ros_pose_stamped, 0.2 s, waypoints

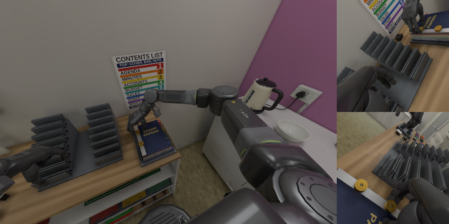R 498 -50 79, 0 0 -100, -1 100 0, 35, tips 16 24 125, 24 73 126, 7 73 126, -10 40 66, -22 39 59. L 378 259 163, 0 0 -100, -86 50 0, 62, tips 15 -8 124, 24 -85 125, 6 -85 125, -10 -41 66, -21 -39 60. Base. Camera 75 -33 577, 67 -31 -67, -41 -91 1
right_pose: {position: {x: 0.4979, y: -0.0497, z: 0.0791}, orientation: {x: 0.004, y: -1.000, z: -0.002, w: 0.001}}
right_gripper: {position: 0.0345}
right_thumb: {thumb_x: 0.0156, thumb_y: 0.0236, thumb_z: 0.1245}
right_index: {index_x: 0.0242, index_y: 0.0729, index_z: 0.1259}
right_middle: {middle_x: 0.0067, middle_y: 0.0734, middle_z: 0.1258}
right_ring: {ring_x: -0.0101, ring_y: 0.0403, ring_z: 0.0658}
right_little: {little_x: -0.0217, little_y: 0.0393, little_z: 0.0593}
left_pose: {position: {x: 0.3779, y: 0.2587, z: 0.1628}, orientation: {x: 0.499, y: -0.867, z: 0.000, w: 0.001}}
left_gripper: {position: 0.0618}
left_thumb: {thumb_x: 0.0149, thumb_y: -0.0084, thumb_z: 0.1245}
left_index: {index_x: 0.0239, index_y: -0.0852, index_z: 0.1254}
left_middle: {middle_x: 0.0065, middle_y: -0.0852, middle_z: 0.1255}
left_ring: {ring_x: -0.0098, ring_y: -0.0406, ring_z: 0.0656}
left_little: {little_x: -0.0214, little_y: -0.0393, little_z: 0.0597}
base: {forward: 0.0000, left: 0.0000, turn_left: 0.000}

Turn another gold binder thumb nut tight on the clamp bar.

right_pose: {position: {x: 0.5036, y: -0.0248, z: 0.0791}, orientation: {x: -0.002, y: -1.000, z: 0.001, w: 0.001}}
right_gripper: {position: 0.0323}
right_thumb: {thumb_x: 0.0153, thumb_y: 0.0235, thumb_z: 0.1245}
right_index: {index_x: 0.0239, index_y: 0.0700, index_z: 0.1253}
right_middle: {middle_x: 0.0064, middle_y: 0.0706, middle_z: 0.1252}
right_ring: {ring_x: -0.0101, ring_y: 0.0402, ring_z: 0.0653}
right_little: {little_x: -0.0216, little_y: 0.0394, little_z: 0.0587}
left_pose: {position: {x: 0.3797, y: 0.2579, z: 0.1608}, orientation: {x: 0.498, y: -0.867, z: 0.001, w: -0.001}}
left_gripper: {position: 0.0611}
left_thumb: {thumb_x: 0.0150, thumb_y: -0.0083, thumb_z: 0.1244}
left_index: {index_x: 0.0239, index_y: -0.0854, index_z: 0.1254}
left_middle: {middle_x: 0.0065, middle_y: -0.0854, middle_z: 0.1255}
left_ring: {ring_x: -0.0099, ring_y: -0.0406, ring_z: 0.0651}
left_little: {little_x: -0.0210, little_y: -0.0381, little_z: 0.0586}
base: {forward: 0.0002, left: 0.0002, turn_left: 0.000}
